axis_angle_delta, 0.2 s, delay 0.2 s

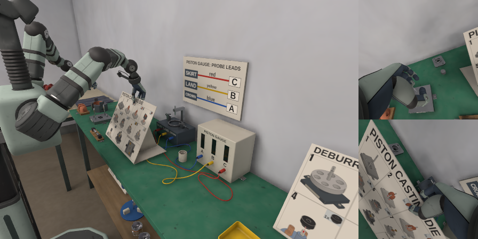R 529 40 246, -35 -2 -94, 92 18 -35, 1, tips 14 29 104, 18 44 106, 3 42 103, -10 40 101. L 400 406 263, 14 -31 -94, -91 -41 0, 12, tips 14 -22 90, 14 -57 91, 6 -36 62, -8 -34 55. Base. Camera 68 -945 570, 57 73 -38, 79 -62 0

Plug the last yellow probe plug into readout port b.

right position: 2.0 -0.2 3.4; rotation: 0.17 -0.75 0.64 3.6; gripper: 2.6; thumb: -0.1 -1.2 0.1; index: 0.0 1.5 0.0; middle: 0.0 1.7 0.2; ring: 0.0 1.7 0.1
left position: 0.0 0.0 0.0; rotation: 1.00 -0.01 -0.01 0.1; gripper: 1.2; thumb: 0.0 0.0 0.0; index: 0.0 -0.1 0.0; middle: 0.0 0.0 0.0; ring: 0.0 0.0 0.0
base: 0.0 0.0 0.0
